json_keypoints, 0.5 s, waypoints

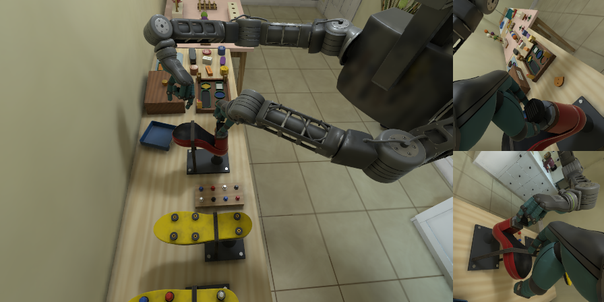R 629 -377 270, 35 17 -92, -42 91 0, 39, tips 15 9 124, 16 84 125, 6 43 74, -10 40 67. L 545 -246 216, 34 -20 -92, 50 87 0, 21, tips 15 -22 124, 15 -72 125, 6 -44 63, -11 -42 56. Base. Camera 863 200 804, -38 -47 -80, -82 56 6
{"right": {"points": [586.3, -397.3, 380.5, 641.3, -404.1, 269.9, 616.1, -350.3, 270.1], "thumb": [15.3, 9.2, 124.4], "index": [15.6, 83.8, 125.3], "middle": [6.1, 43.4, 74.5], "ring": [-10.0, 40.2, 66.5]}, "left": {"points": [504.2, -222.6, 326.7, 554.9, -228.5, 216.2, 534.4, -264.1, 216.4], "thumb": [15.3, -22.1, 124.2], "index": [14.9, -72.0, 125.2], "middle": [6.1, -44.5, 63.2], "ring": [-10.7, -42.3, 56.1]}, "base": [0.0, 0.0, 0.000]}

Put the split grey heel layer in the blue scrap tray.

{"right": {"points": [580.2, -388.7, 376.8, 634.8, -393.4, 266.0, 607.3, -340.9, 266.0], "thumb": [15.3, 8.9, 124.4], "index": [15.6, 84.0, 125.3], "middle": [6.1, 43.4, 74.6], "ring": [-10.0, 40.2, 66.6]}, "left": {"points": [513.0, -210.2, 351.8, 559.5, -222.8, 241.2, 546.7, -245.1, 241.3], "thumb": [20.3, -64.9, 105.1], "index": [22.8, -29.4, 105.3], "middle": [6.1, -44.1, 63.2], "ring": [-10.7, -42.3, 56.0]}, "base": [0.3, 0.4, 0.000]}
